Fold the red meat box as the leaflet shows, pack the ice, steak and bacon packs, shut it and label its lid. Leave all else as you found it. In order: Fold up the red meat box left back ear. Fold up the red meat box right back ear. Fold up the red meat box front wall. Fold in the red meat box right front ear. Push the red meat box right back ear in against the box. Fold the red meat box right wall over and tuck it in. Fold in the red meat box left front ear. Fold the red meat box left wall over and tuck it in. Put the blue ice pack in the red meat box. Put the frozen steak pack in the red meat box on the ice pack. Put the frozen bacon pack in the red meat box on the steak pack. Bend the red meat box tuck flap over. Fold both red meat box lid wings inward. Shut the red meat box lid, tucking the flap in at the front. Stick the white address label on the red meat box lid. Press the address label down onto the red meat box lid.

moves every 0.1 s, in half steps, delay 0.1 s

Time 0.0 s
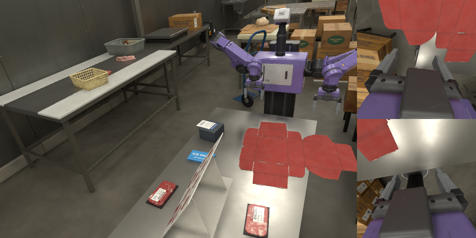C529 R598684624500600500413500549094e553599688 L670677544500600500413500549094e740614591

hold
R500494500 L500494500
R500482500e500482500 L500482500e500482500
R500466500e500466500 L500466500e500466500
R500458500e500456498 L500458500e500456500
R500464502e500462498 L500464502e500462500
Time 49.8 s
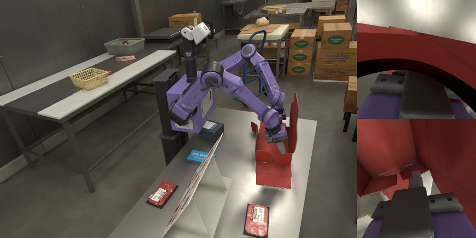C529 R601699498536592489588462471000e520591502 L616714558510599497469500405042e592611626

L500544500
L500532500
L500524498
L500524500
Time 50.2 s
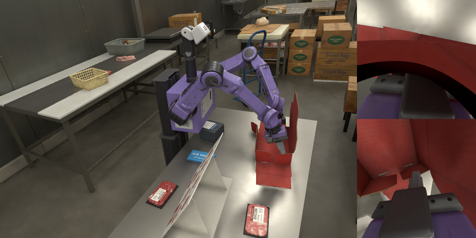C529 R601699498537592489588462471000e520591502 L616718558511599496469500405042e592613624

hold
hold
hold
R506502497501500506500
R510500497503500510500
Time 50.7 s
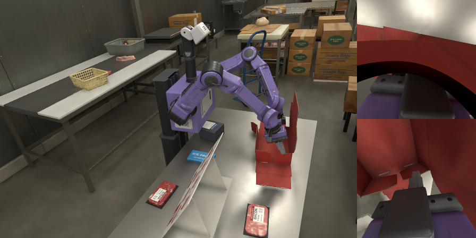C529 R601699498537592488588462471000e520591502 L616718558510599496469500405042e592613624

R511500495503500510500
hold
hold
hold
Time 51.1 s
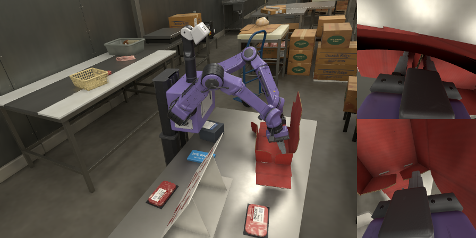C529 R602699497533594490589466471000e521593500 L616718558510599496469500405042e592613624

hold
L500524500500500500460
L500524500500500500460
L500524500500500500460
L500524498500500500489
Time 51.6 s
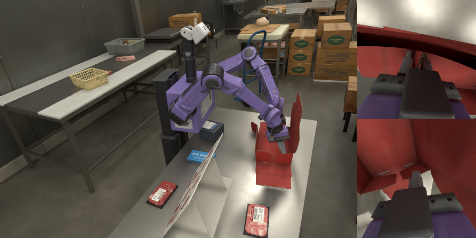C529 R602699497533594490589466471000e521593500 L616718558510599496469500405011e592613624

L502524498500498502500
hold
R504500498
R496484496500504496500
R485466490503510494500
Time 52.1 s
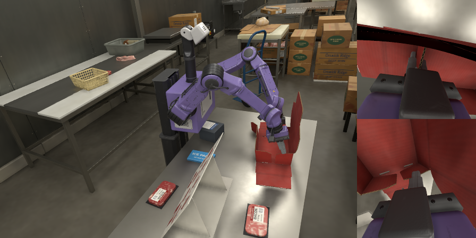C529 R602699497532594490589466471000e520593500 L616718558511599496467500405007e592613624

R459462471509528495500
R433474452518548502500 L502524500
R419492435523564507500
R419508427525572511500
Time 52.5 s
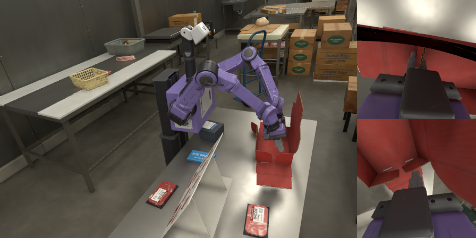C529 R594693493533594489583466456000e512588499 L616718558511599496468500405007e592613624

R434520424521576510500
R450532426519578512500
R468540426513580511500
R478548425511580513500
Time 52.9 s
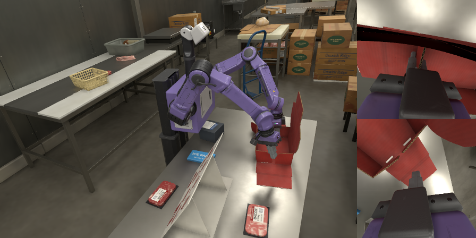C529 R583696482524596489559477423000e510587498 L616718558511599496468500405007e592613624

R486550426509582513500
R488552426509582513500e551536495
R488552426509580513500
R488552426509580513500
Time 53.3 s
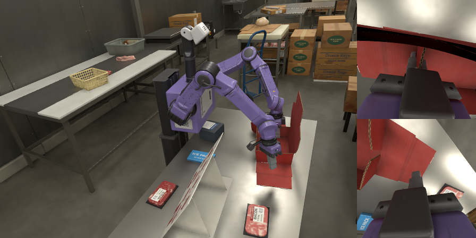C529 R580703471512598487522484404000e518592498 L616718558511599496468500405007e592613624

R488554428509580513500
R489556432507576511500
R493558451505560509500
R497560470503538506500
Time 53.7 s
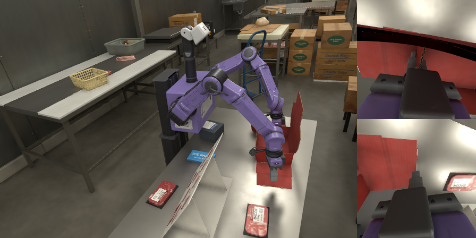C529 R578711460500599489481489402000e525600495 L616718558511599496468500405007e592613624

R501554490502520502500
R504544500
R507528509
R508516515
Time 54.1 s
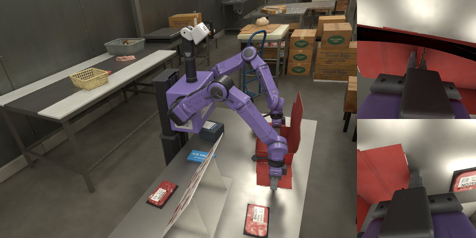C529 R577719458497599490469490406000e529605494 L616718558511599496468500405007e592613624

R510512519
R512512523
hold
R510510517
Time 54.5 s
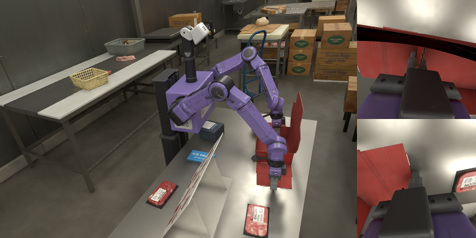C529 R578719460498599489468489406000e529604495 L616718558511599496468500405007e592613624

R509504513504500500500
R509496513508500499500
R509486513515500496500
R509478513523500492500
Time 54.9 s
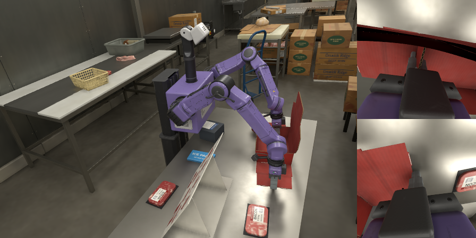C529 R578719460497599489469489406000e529604496 L616718558511599496468500405007e592613624

R510474515533500490500
R512474517542500486500
R512478519548500485500
R512480517550500483500
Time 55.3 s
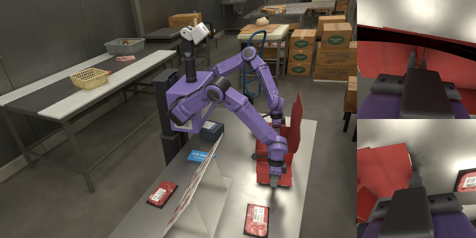C529 R578715461501600502468502405000e523603488 L616718558511599496467500405007e592613624

R512482519550500483500
R514480522548500485500
R514470524536500488500
R515456526
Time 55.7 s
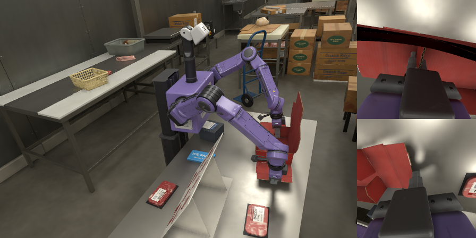C529 R578711462510595529470531410000e512609474 L616718558511599496468500405007e592613624

R515446530504500498500
R517438532494498501500
R518434536487498505500
R520434542485498504500
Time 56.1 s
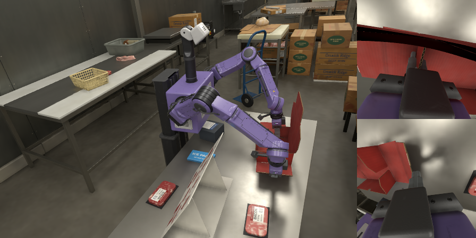C529 R580702466511594532470534411000e510603478 L616718558511599496468500405007e592613624

R523436551485500506500
R524438559483500506500
R525442563481500506500
R525448565479500508500
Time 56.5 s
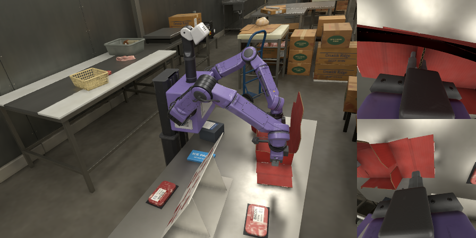C529 R582692474509597524470525408000e511595487 L616718558511599496468500405007e592613624

R527458567475500509500
R527468569473500511500
R528482572471500511500
R527492567473500509500
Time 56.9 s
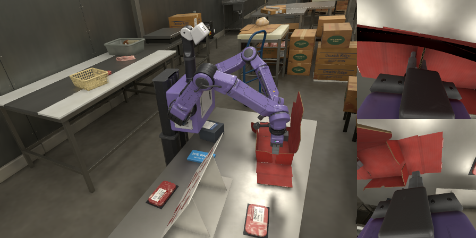C529 R585685483505599513469514406000e514590498 L616718558511599496468500405007e592613624

R521500549479500508500
hold
R509504509
hold
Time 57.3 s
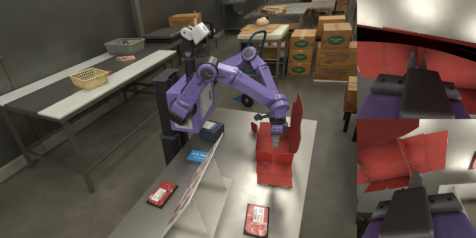C529 R588684492501600500468500405000e518587510 L616718558511599496468500405007e592613624

hold
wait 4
R506502497
hold
hold
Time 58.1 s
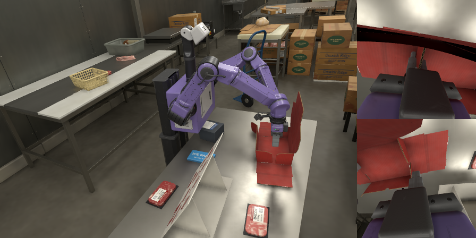C529 R588684492500600499468500405000e518587510 L616718558511599496468500405007e592613624

hold
R496512463
R485518430500498500500
R475524399
R472528386
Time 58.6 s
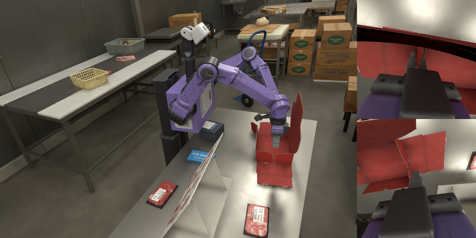C529 R587685487501600499469500405000e518588506 L616718558511599496468500405007e592613624

R472528384498500502500
R472528384
R472530386
R473536394498498502500
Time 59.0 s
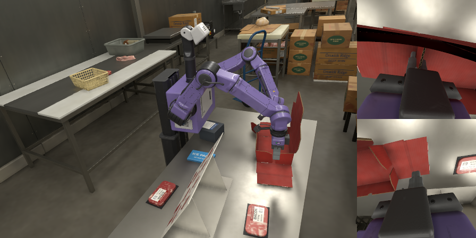C529 R582689469500600499469499405000e516591497 L616718558511599496468500405007e592613624

R481550417
R490566445
R497580472
R502586486
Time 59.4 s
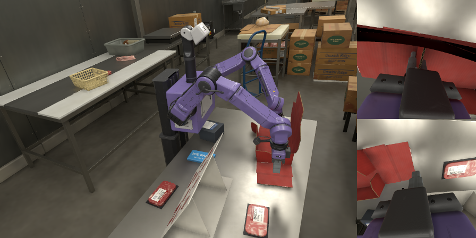C529 R578696457500600498470498405000e518596491 L616718558511599496468500405007e592613624

R502588496
R504586498
R504580500
R504572500
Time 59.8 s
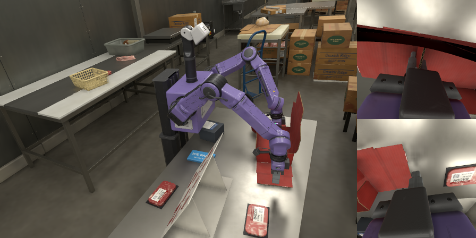C529 R578709456500600498470498405000e522602488 L616718558511599496468500405007e592613624

R506554503
R505538507
R509522513
R508514517
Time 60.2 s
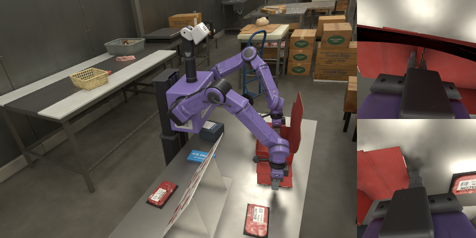C529 R578717457500600498470498405000e525606488 L616718558511599496468500405007e592613624

R512508519
R512506519
hold
R507502511502500500500
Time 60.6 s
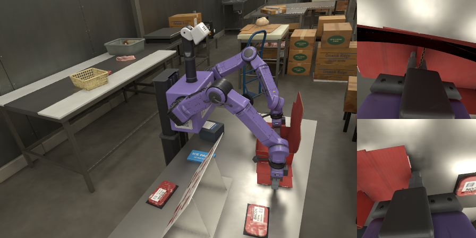C529 R579718459500600498470498405000e526606489 L616718558511599496468500405007e592613624

R509492511510500497500
R508480515523500492500
R510476515535500490500
R510478515546500487500
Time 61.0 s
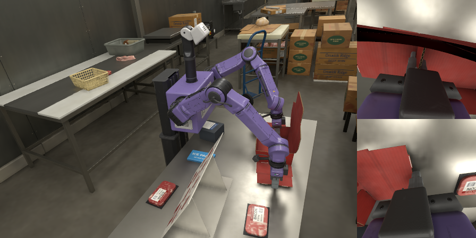C529 R579717460501600501470501405000e525605488 L616718558511599496468500405007e592613624

R510482517550500485500
R510480517550500485500
R510472519540500488500
R512460519527500491500
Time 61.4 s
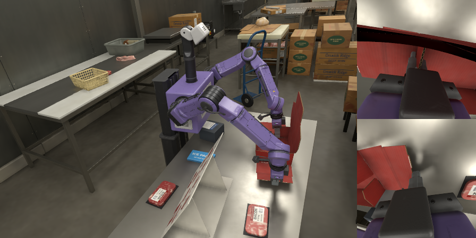C529 R580712462509596527471528409000e514610475 L616718558511599496468500405007e592613624

R514448524511500495500
R515438528500500500500
R516434534492500503500
R518432542487500505500
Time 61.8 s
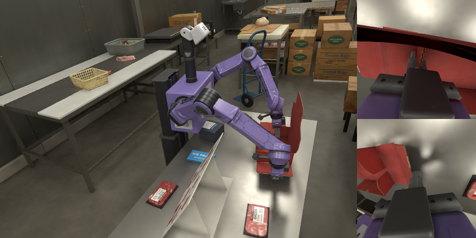C529 R581706465511594533472535411000e512608475 L616718558511599496468500405007e592613624

R521432551483500506500
R522434557481500506500e501442561
R525440563481500508500
R527446567479500508500
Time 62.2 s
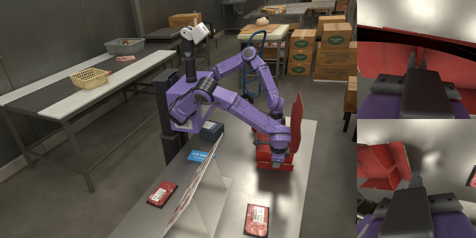C529 R583693473509597524471526408000e512597485 L616718558511599496468500405007e592613624

R527452569475500509500
R528458572473500509500
R528472572471500511500
R527486569471500509500
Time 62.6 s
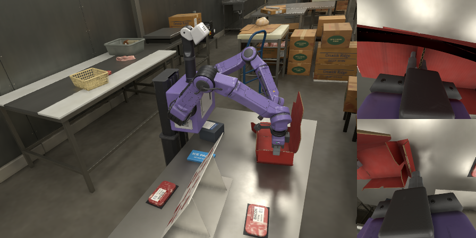C529 R586686482505599513470514406000e514591495 L616718558511599496468500405007e592613624

R520498553479500508500
R515504530
hold
hold
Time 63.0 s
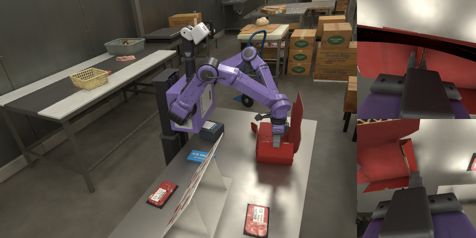C529 R589684492501600500470500405000e518588508 L616718558511599496468500405007e592613624

hold
R506504499500500500500
hold
hold
R506508497500500500540
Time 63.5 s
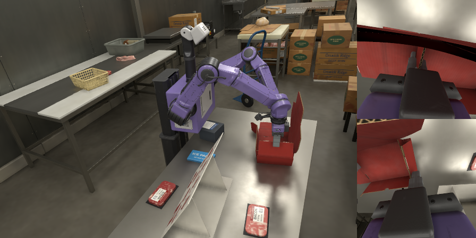C529 R589684492500600500470500405000e518588508 L616718558511599496468500405007e592613624

R506514499500500500540
R510524515500500500540
R517532532500500500540
R519542544500500502540
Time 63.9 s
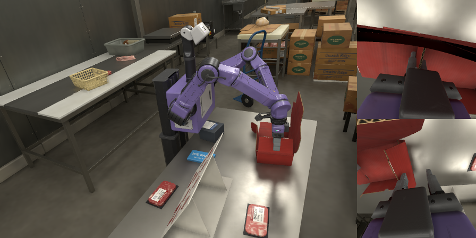C529 R589685493501600500470500405065e519589509 L616718558511599496468500405007e592613624

R519550544500500500514
R518558540500500498500
R518564534499500494500
R517566526497500488500
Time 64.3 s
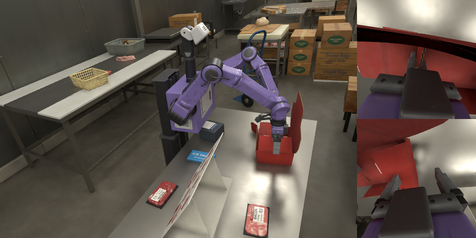C529 R592692499501600499470500405093e524591512 L616718558511599496468500405007e592613624

R516568518494500479500
R516566502493500473500
R517564490491500471500
R526558481491500473500
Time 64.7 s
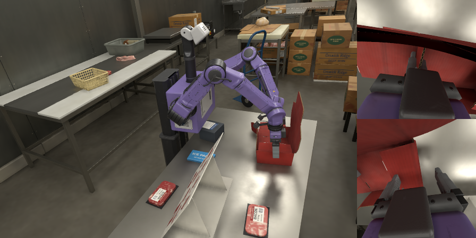C529 R593701502510599497470500405094e526592514 L616718558511599496468500405007e592613624

R535550478493500475500
R536546480492500479500
R530544483492500479500
R521544488492500481500
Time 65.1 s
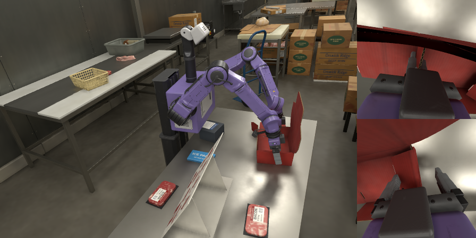C529 R598709499525597493470500405094e529595514 L616718558511599496468500405007e592613624

R511540493494500481500
R506532497495500487500
hold
hold
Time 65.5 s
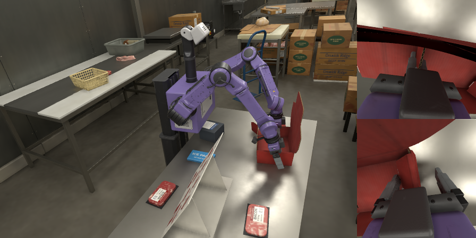C529 R599714498534594490470500405094e531597515 L616718558511599496468500405007e592613624

hold
hold
R504504496500500500460
R504504496500500500460
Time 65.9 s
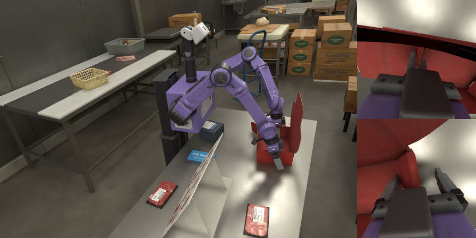C529 R599715499535593489470500405094e532597516 L616718558511599496468500405007e592613624

R504504496500500500460
R504502496500500502460
R503502494500500502460
hold
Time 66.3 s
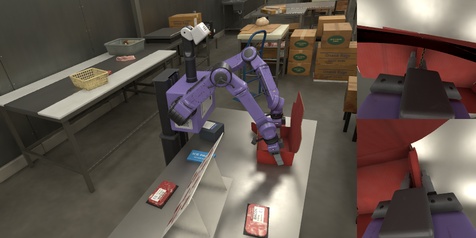C529 R600715499535593489470501405022e532597515 L616718557510599496468499405007e592613624

hold
hold
R504510502500500502497 L502524502502498500506
R504516504
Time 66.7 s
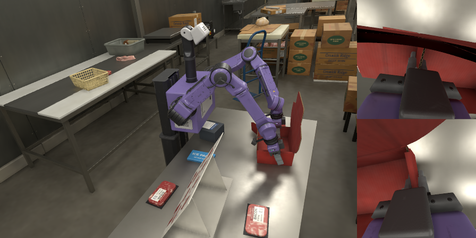C529 R599715498535593489470500405013e532597515 L616718558510599496468500405007e592613624

R502520504
R502524504500500504500 L502522502
R502528504 L502518500
R504530504 L502512500500498502500
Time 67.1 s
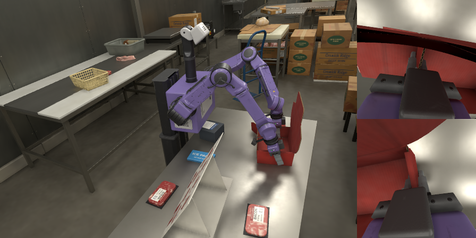C529 R599716498534593489470499404014e532598516 L616718558511599496468500405007e592613624

R504530504 L502506500500496502500
R504532504 L502500500
hold
hold
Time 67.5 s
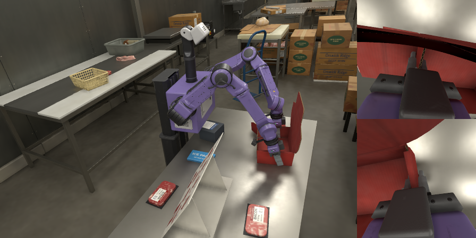C529 R599717498533594489470499405014e533598515 L616718558510599496469500405007e592613624

hold
hold
hold
R506528503500502498490 L504464498500498500528e496484516
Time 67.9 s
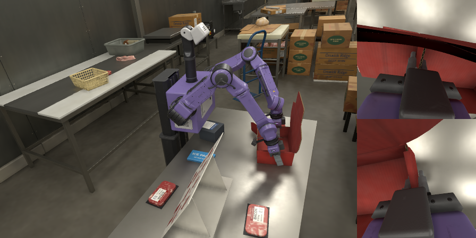C529 R599717498533594489471500404014e533598515 L615718558510599497470500405007e592613624

R506526503 L504428498e487468527
R506526503498502498500 L504392498e480452538
L500386500502504502500e476450540
L481400508504524502500e479458548
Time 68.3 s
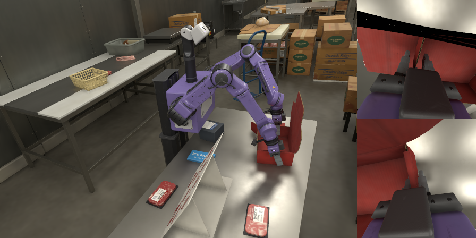C529 R599717498533594490471500404013e533598515 L615707558511599496470500404035e590607628

L458422520506546505500
L436454529506568505500
L426478536507580507500
L419494539507586507500e503504561
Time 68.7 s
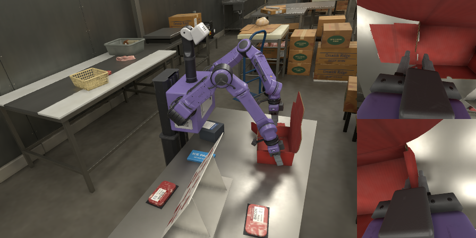C529 R599717498533594490471499404013e533599515 L608694561509600496449501414035e588603637

L415500539507588507500e508510557
L415502541507590507500e508514555
L415504539507590507500e507516547
L415508539508590505500e508518541
